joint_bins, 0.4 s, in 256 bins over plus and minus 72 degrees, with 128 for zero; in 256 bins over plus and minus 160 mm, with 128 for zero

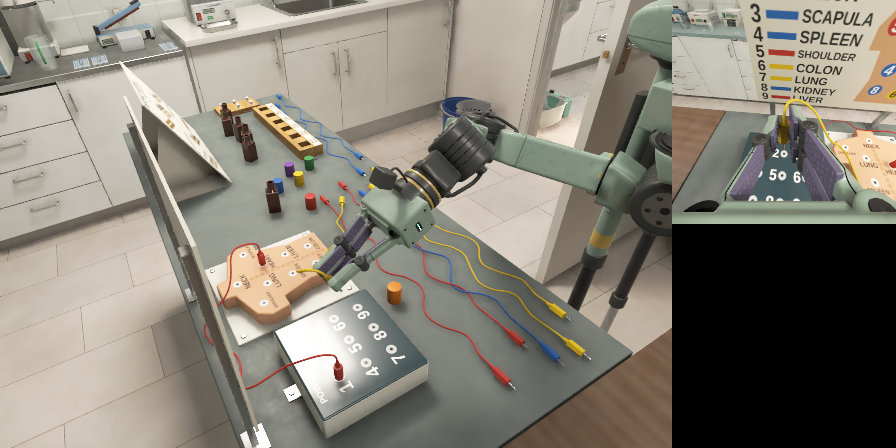R joints 71 92 -65 113 -119 64 42, 849 -102 204, 89 6 -46, 8 -100 3, 13. Torso joints 568. Base. Camera 1032 283 611, -35 -71 -60, -87 49 -7

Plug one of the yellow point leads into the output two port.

132 108 116 124 122 99 104 24 128 128 128 128
